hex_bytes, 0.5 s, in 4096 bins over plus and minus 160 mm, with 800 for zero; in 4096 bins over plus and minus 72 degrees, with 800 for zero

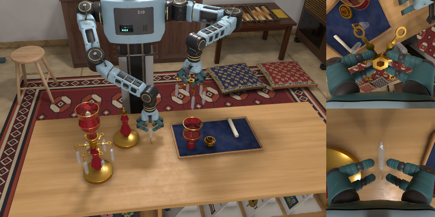R -58 1086 1190, 0 100 0, 100 0 7, 21, tips 19 -19 109, 19 18 109, -19 19 109, -19 -19 109. L 136 856 1265, -4 100 2, -91 -5 40, 21, tips 19 18 109, 19 -19 109, -19 -18 109, -19 18 109. Base. Camera 1118, 0 62 78, 100 -1 0

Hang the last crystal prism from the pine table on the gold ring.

81581B98A7F77FA7E9D00800800800800800800800800800800800800800800800800800800F1C800800800800800800800800800800800800800800800
